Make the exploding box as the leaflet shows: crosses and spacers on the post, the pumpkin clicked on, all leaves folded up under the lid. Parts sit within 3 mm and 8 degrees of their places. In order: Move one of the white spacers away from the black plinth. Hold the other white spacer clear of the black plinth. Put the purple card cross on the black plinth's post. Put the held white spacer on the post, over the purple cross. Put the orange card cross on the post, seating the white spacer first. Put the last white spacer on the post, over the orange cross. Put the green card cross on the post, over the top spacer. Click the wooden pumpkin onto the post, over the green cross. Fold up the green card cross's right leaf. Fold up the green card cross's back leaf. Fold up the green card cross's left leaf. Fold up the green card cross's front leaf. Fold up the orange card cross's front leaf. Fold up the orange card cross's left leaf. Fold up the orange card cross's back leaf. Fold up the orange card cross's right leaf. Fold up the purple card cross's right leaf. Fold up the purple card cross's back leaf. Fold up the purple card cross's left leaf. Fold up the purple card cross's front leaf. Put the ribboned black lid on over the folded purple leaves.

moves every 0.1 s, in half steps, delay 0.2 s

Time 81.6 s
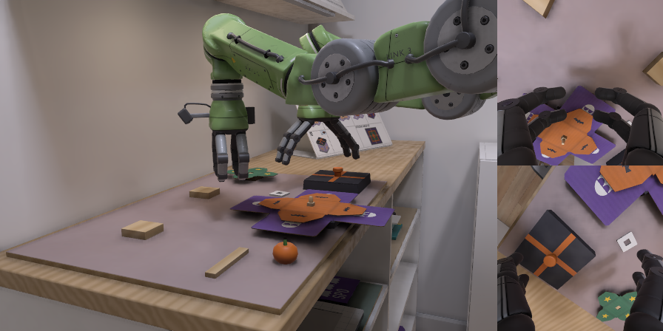C511 R539548516499600499406499467126t518411637i518589637m482589637r482411637e593510466 L489548464501600499485501599038t519527630i518473630m482473631r482527630e534502404

R541494561 L534500552
R527496540 L536500551
R513496518 L536500548
L538500547
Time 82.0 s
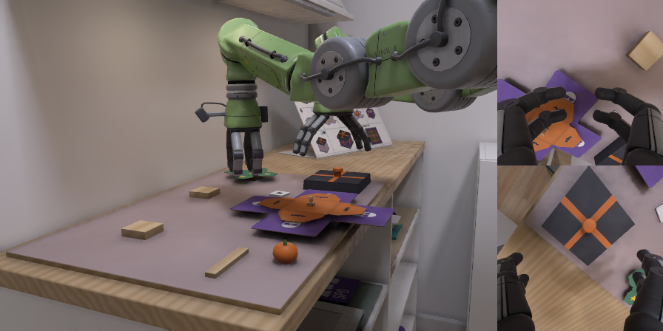C511 R550547534499600499405499467126t518411637i518589637m482589637r482411637e593507474 L496549476501600499485501599038t519527630i518473630m482473631r482527630e535501411

L538500544
L537498542
L533498540
L531500537
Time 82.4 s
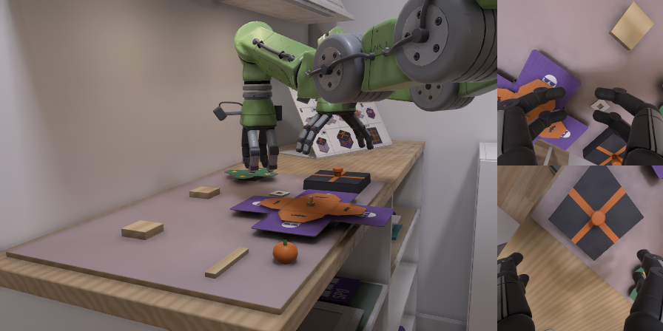C511 R552547537500600500405500467126t518411637i518589637m482589637r482411637e592507475 L504549487501600499485501599038t519527630i518473630m482473631r482527630e537499418

L528500531
L525498526
L516498518
L511500512
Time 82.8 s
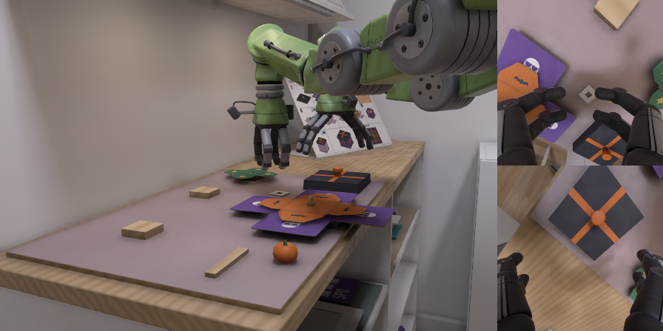C511 R552547537500600500405500467126t518411637i518589637m482589637r482411637e592507475 L510549495500600499485501599038t519527630i518473630m482473631r482527630e539497424

L510498507
L509500506
L505498504
L504498502
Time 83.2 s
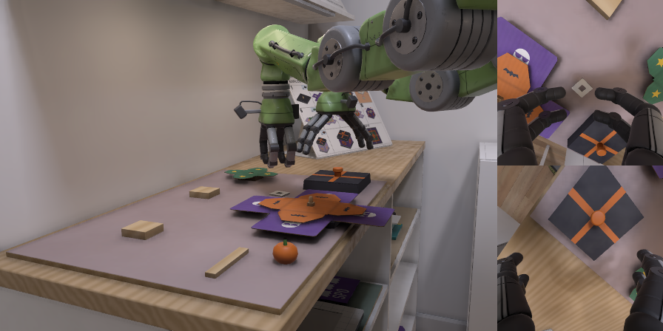C511 R552547537500600500405500467126t518411637i518589637m482589637r482411637e592507475 L513549499501600499485501599038t519527630i518473630m482473631r482527630e540495427

hold
L503498500
hold
hold
